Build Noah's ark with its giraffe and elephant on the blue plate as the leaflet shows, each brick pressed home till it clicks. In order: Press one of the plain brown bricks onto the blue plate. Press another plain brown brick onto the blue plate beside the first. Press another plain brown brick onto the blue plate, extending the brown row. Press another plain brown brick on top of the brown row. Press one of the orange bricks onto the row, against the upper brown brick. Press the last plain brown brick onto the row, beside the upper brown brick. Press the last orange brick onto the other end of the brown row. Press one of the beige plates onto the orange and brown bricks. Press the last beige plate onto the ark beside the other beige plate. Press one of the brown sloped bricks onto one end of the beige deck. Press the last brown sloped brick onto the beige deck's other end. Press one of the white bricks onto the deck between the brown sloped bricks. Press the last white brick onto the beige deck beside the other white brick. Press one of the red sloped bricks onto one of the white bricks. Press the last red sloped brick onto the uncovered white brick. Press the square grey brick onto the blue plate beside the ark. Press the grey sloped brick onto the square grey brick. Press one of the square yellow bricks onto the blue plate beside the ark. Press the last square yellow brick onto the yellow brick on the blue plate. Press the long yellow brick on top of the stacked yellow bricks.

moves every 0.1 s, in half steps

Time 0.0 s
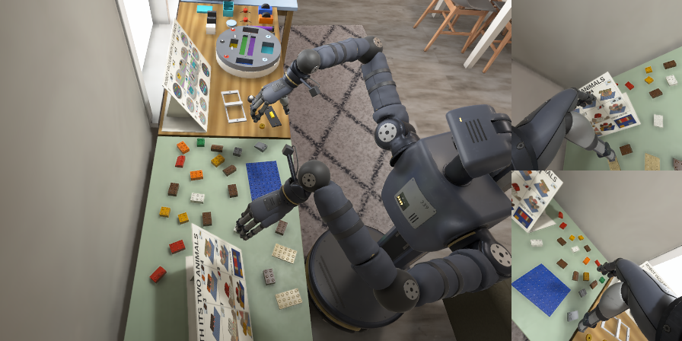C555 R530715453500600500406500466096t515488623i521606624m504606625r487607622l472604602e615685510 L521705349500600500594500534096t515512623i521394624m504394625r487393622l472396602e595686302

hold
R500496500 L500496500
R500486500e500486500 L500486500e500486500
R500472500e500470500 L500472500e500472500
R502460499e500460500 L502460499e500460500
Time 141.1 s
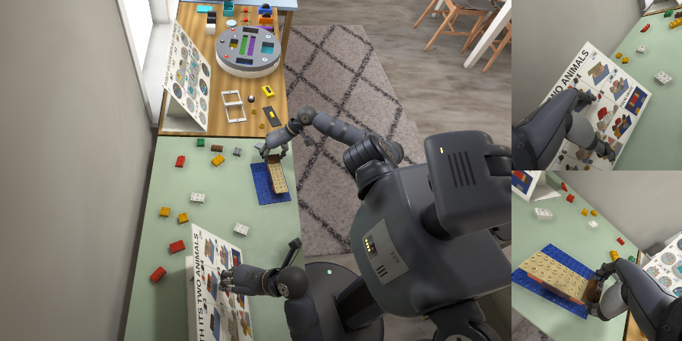C555 R539769448502600493402500478042t515518624i523576625m506576625r490543556l478542551e632724426 L514737316500600500594500467096t515512623i521394624m504394625r487393622l472396602e566732246

hold
R502502499
R502498499
R502498499500498500500
R502500499
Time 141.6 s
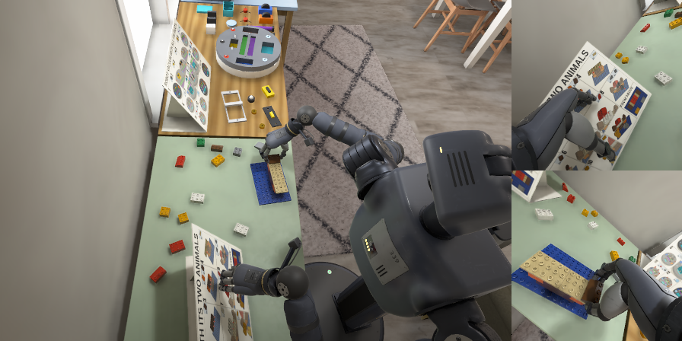C555 R539769447502600493403500478042t515518624i523576626m506576625r490543556l478542551e632724426 L514737316500600500594500467096t515512623i521394624m504394625r487393622l472396602e566732246

R502502499
hold
R500504500
hold
R500504500
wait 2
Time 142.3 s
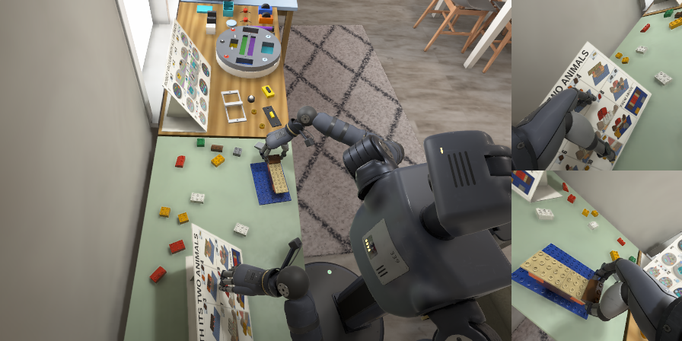C555 R539769447502600493403500478042t515518624i523576625m506576625r490543556l478542551e632724426 L514737316500600500594500467096t515512623i521394624m504394625r487393622l472396602e566732246

R500512497t501528493i499485497m500486496
R500518494t502535489i499482496m500483495
R502524493500500500500
R502530493t502536489
R502530493
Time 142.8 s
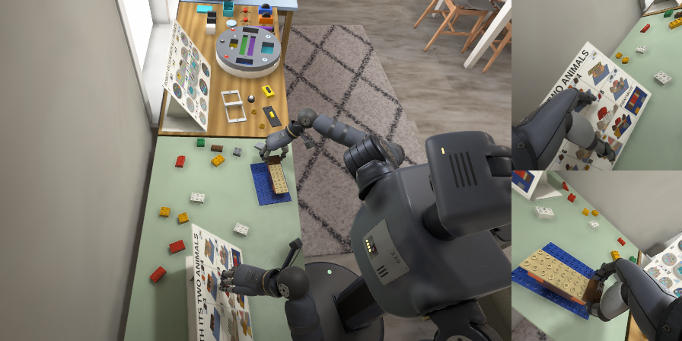C555 R539771447501600494402499478041t514518624i524575625m506575625r490543556l478542551e633725425 L515737316500600500594500467096t515512623i521394624m504394625r487393622l472396602e566732246

R503530495t504535489
hold
hold
R502514499
R501500504t503527493i498487497m500487496
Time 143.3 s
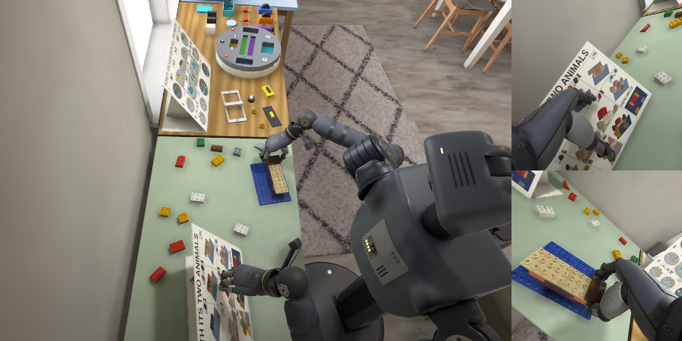C555 R539772446501600493403500478041t514518624i524575625m506575625r490543556l478542551e633725424 L514737316500600500594500467096t515512623i521394624m504394625r487393622l472396602e566732246

R500494506t501509498i499496499m500496499
R500490506t499499500i500501500m500501500
R500488503t499498500i500502500m500502500
R500490500t500498500i500503500m500503500
Rt500497500i500504500m500504500
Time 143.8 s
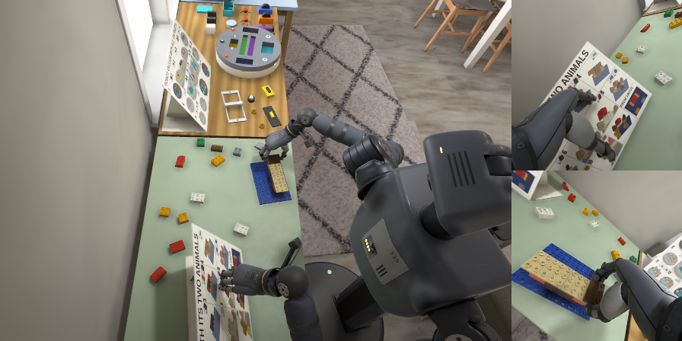C555 R539770447502600493403500477048t514515624i524578625m507578625r490543556l478542551e632724425 L514737316500600500594500467096t515512623i521394624m504394625r487393622l472396602e566732246

R500498500t501492500i500507500m500508500r500498504l501498502
Rt501494500i500505500m500505500r500499503l500499503
Rt501497500r500498507l501498506
R500496500i500501500r500499504
R493476501l500499502
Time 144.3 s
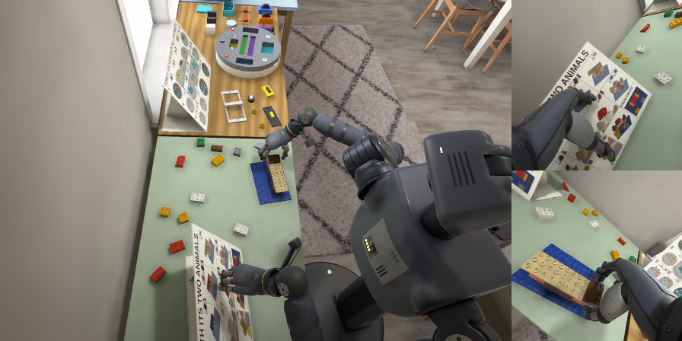C555 R539770447502600493403500478059t515509624i524583625m507583625r490541562l479539557e633724425 L514737316500600500594500467096t515512623i521394624m504394625r487393622l472396602e566732246

R483454504r500500502l500500502
R456444514501506502500
R429448524501510502500r500500502
R408466531503514500500r500500502l500500502
R401484535504516499500
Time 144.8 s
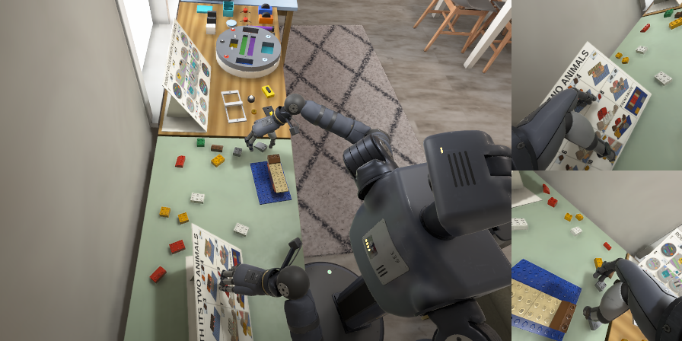C555 R525758452501600494401500484059t515509624i524583625m507583625r490541565l479539559e622722436 L514737316500600500594500467096t515512623i521394624m504394625r487393622l472396602e566732246

R400498534506516500500r500499501
R398504532504516502500
R398512532504516502500
R401518532506516500500
R405528531506516500500
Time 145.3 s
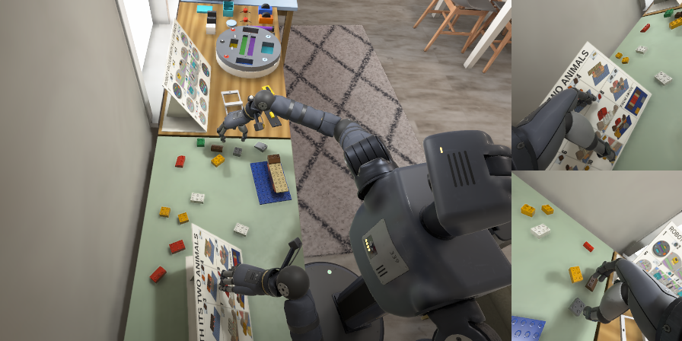C555 R496761462501600498400501500059t515509624i524584625m507583625r490540566l478539560e598722445 L514737316500600500594500467096t515512623i521394624m504394625r487393622l472396602e566732246

R411534529504514502500
R429542524504510502500
R449546517504508502500
R472544508
R489536502
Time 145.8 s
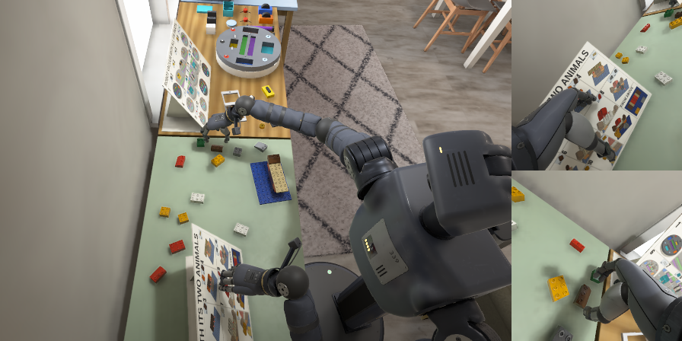C555 R481770467500600500400500508059t515509624i524584625m507583625r490540566l478539560e582722445 L514737316500600500594500467096t515512623i521394624m504394625r487393622l472396602e566732246

R497522500
hold
hold
hold
R503512500
R504528499499502498500
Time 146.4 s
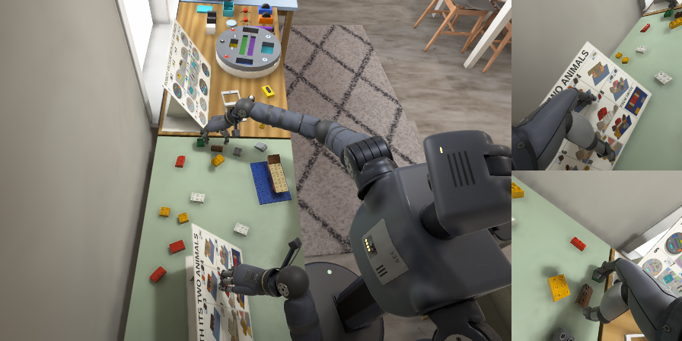C555 R481773467500600500400500508059t515509624i524584625m507583625r490540566l478539560e581723444 L514737316500600500594500467096t515512623i521394624m504394625r487393622l472396602e566732246

R503536500
R500534500
R502530499
R502520499t500505500i500495500m500496500
R500510500t500506500
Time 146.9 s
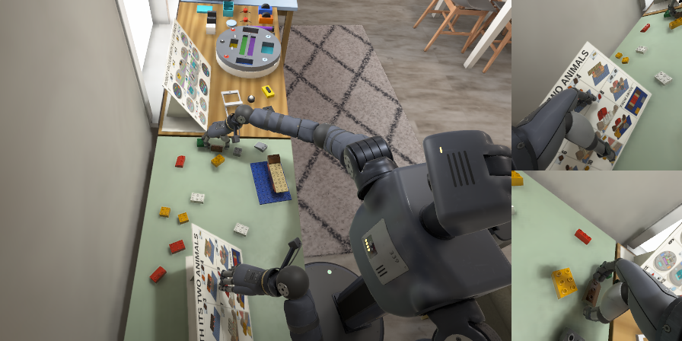C555 R482782467501600500400501508057t515510624i524583625m507583625r490540566l478539560e580726442 L514737316500600500594500467096t515512623i521394624m504394625r487393622l472396602e566732246

R500506500i500495500m500495500
Rt500504500i500495500m500495500
Rt500504500i500495500
Rt500504500i500495500m500496500
Rt500499500i499500500m500496500
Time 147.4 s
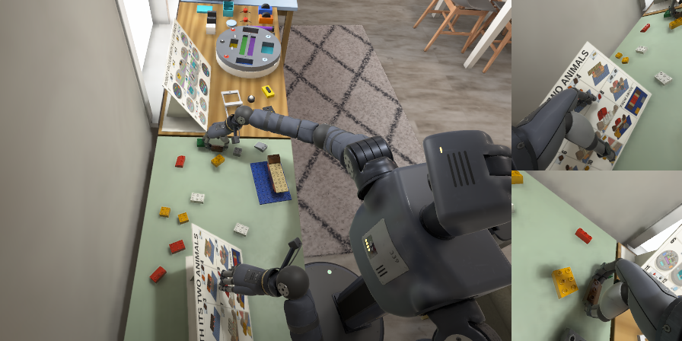C555 R481783467501600500400501508045t515516624i524575625m507576625r490540566l478539560e580726442 L514737316500600500594500467096t515512623i521394624m504394625r487393622l472396602e566732246

Rt500503500i500499500m500499500
Rt501511498i499495499m499497499r500501498l501500498
Rt501519497i499492499m499494498r500500497
Rt501519497i499491499m499492498l501500497
R502496499t501519497i499489499m500491498r500500497
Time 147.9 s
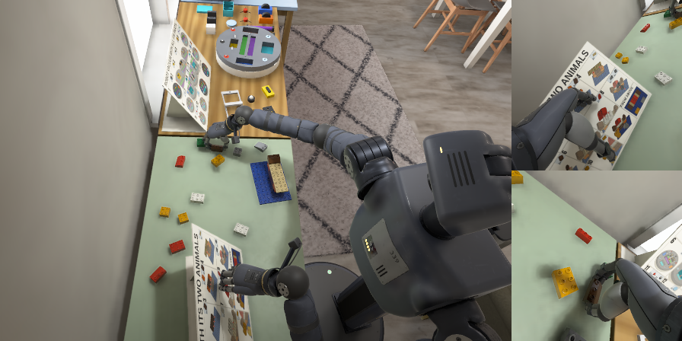C555 R482783467501600500400501508043t515518624i523575625m506575625r491540563l479539557e580726442 L514737316500600500594500467096t515512623i521394624m504394625r487393622l472396602e566732246

R506476495i499489498r500500497l501500497
R515454490
R533438474498498501500m500491498r499500497l500500498
R553436457500494500500l500500498
R568444447500490500500r500501497l500500498
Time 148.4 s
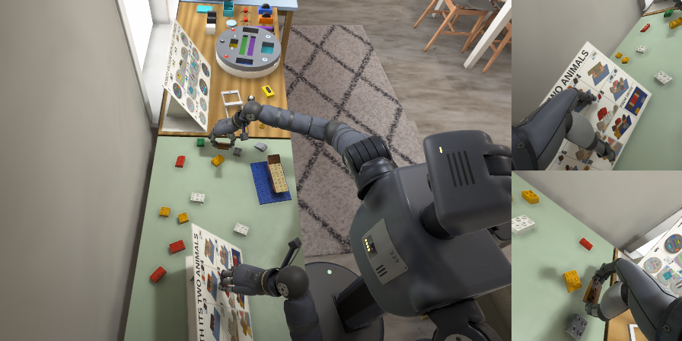C555 R490770460500600500400500506042t515517624i523574625m506575625r490540559l479539554e590724444 L514737316500600500594500467096t515512623i521394624m504394625r487393622l472396602e566732246

R575454440500488500500
R578464438500488500500r500501498l500501498
R580472437499488498500
R581476435499488498500
R583480434499486498500r499502499l500501499
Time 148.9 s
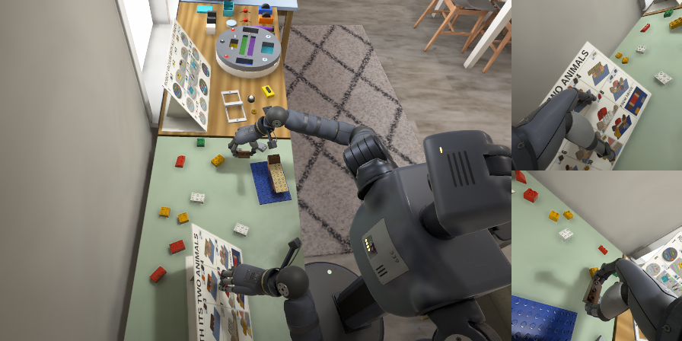C555 R509762445500600501400500496042t515517624i523574625m506575625r490541557l479540552e611724440 L514737316500600500594500467096t515512623i521394624m504394625r487393622l472396602e566732246

R583484434500486500500
R582486432500488500500
R582490432499488498500
R583496434499488498500e573508432
R581506435499488498500e568522410
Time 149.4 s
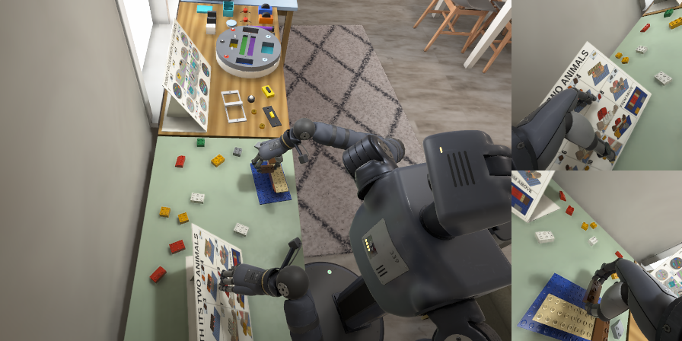C555 R533759426500600501401500483042t515517624i523574625m506575625r490543556l478541551e633722427 L514737316500600500594500467096t515512623i521394624m504394625r487393622l472396602e566732246

R574514439500488500500e568508413
R560526451e559490431
R545536464499496498500e544488444
R527536479e526496462
R511532491
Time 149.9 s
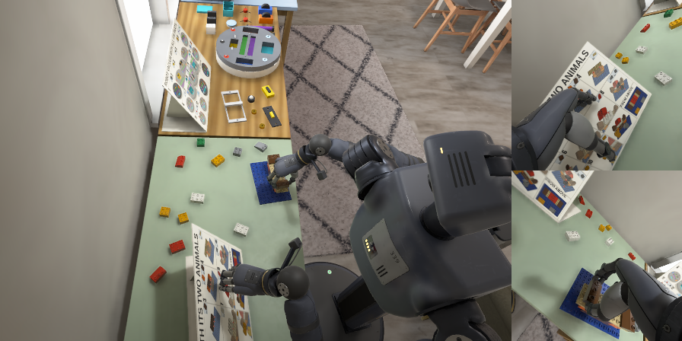C555 R546766416500600501402500478042t515517624i523574625m506575625r490543556l478541551e646722409 L514737316500600500594500467096t515512623i521394624m504394625r487393622l472396602e566732246

R502518496
R500506500
hold
hold
R502502499
R503506500
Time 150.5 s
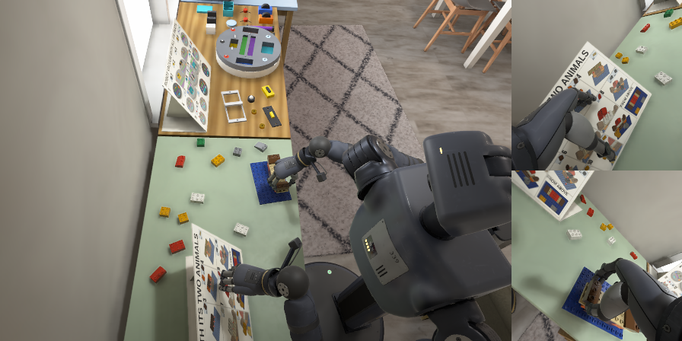C555 R546768416500600501402500478042t515517624i523574625m506575625r490543556l478541551e647723408 L514737316500600500594500467096t515512623i521394624m504394625r487393622l472396602e566732247

R503506500
R500506500
R500506500
R500506500
hold
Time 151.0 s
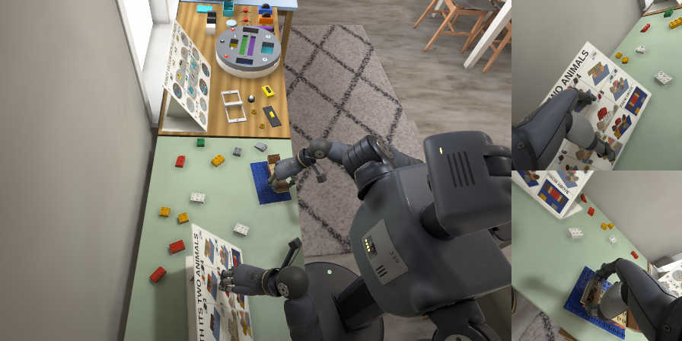C555 R547769416500600501402500478042t514517624i523574625m506575625r490543556l478541551e647723407 L514737316500600500594500467096t515512623i521394624m504394625r487393622l472396602e566732247

hold
R500510503t502523495i499488498m500489497
R498518504t503534490i499483496m499484495
R500524506t504536489i499482496
R499528508t504537489i498482496m499483495
